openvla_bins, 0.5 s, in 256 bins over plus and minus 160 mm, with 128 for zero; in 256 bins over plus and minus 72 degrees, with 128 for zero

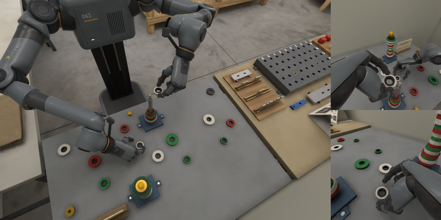R -128 155 730, 25 -1 97, 75 64 -19, 28, tips 17 16 123, 26 77 124, 6 44 75, -13 40 67. L -16 -77 609, -62 43 66, -24 -90 37, 17, tips 16 -23 123, 26 -70 125, 6 -45 65, -13 -42 58. Camera 1555, 6 -49 -87

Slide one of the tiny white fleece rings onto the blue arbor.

128 128 128 128 128 128 74 128 128 128 128 128 128 128 128 128 128 128 128 128 128 127 128 128 128 7 127 130 128 128 126 128 128 128 130 128 129 129
